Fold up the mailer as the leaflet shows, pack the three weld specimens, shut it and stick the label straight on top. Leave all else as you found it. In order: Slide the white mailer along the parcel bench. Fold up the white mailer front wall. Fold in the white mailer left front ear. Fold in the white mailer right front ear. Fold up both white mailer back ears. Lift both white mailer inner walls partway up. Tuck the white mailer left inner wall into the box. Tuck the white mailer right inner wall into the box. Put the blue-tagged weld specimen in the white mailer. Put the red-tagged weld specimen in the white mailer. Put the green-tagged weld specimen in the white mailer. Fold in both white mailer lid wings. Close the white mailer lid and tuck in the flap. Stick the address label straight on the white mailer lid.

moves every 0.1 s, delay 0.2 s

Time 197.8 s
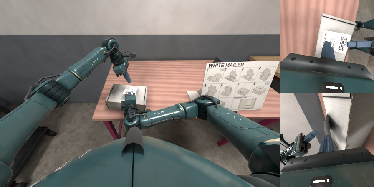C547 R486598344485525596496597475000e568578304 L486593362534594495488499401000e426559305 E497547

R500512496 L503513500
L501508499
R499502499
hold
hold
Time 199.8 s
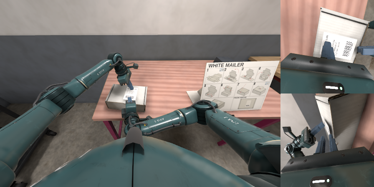C547 R487604337484525596497597474014e568582302 L489609362534594496488500401000e428566303 E497547

R546480487e542487498 L497494477
R552480490e548483496 L498501481
R545482492e543483494 L499507489
R527489495 L500510495
L500509499
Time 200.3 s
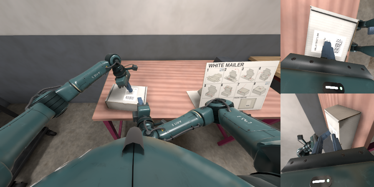C547 R500596328484525596497597474030e583578301 L488606354534594496488500401000e421568300 E497547

hold
hold
L499499498
L499494493
L498490484e491504494
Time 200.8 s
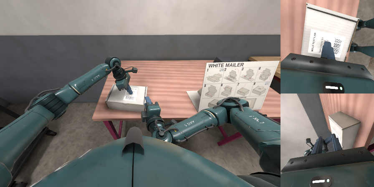C547 R510593327484524596497597475030e590575300 L488609353534594496488500401000e420569299 E497547

L497491477
R500500500 L497501481
L498509490
L500512496
L500510499
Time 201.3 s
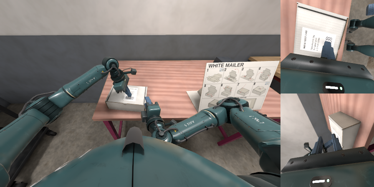C547 R510593327484524596497597475030e590575299 L486607344534594496488500401000e415572296 E497547

hold
L500504500
L500499499
L498491500499500500540
L486475505500500500540
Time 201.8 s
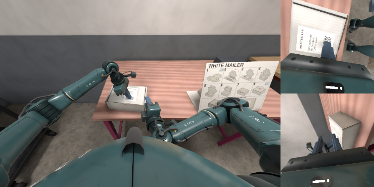C547 R510593327484524596497597475030e590575299 L486610343534594496488500401000e415573295 E497547

L473463510500500500540
L467459511500500500538
L467460511
L470463510
L475468509
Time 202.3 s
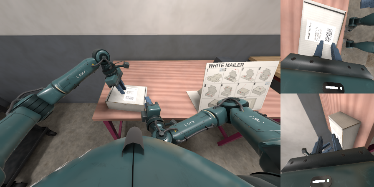C547 R510593327484524596497597475030e590575299 L476595346534594495488499401030e410566296 E497547

L485482505
L495494502
L500500500
hold
hold
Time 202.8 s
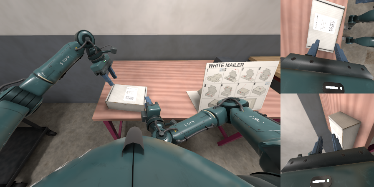C547 R510593327484524596497597475030e590575299 L466582350534594495488499401050e406558297 E497547

hold
R500501500
hold
R500501500
hold
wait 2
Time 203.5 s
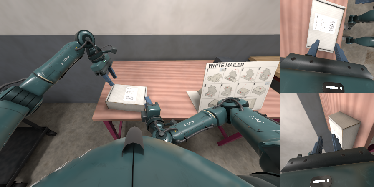C547 R510593327484524596497597475030e590575299 L466582350534594495488499401050e406558297 E497547

hold
hold
hold
hold
hold
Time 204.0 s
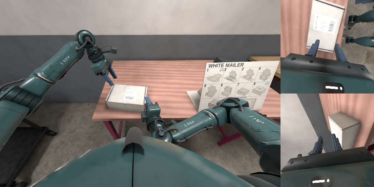C547 R510593327484524596497597475030e590575299 L466582350534594495488499401050e406558297 E497547

done
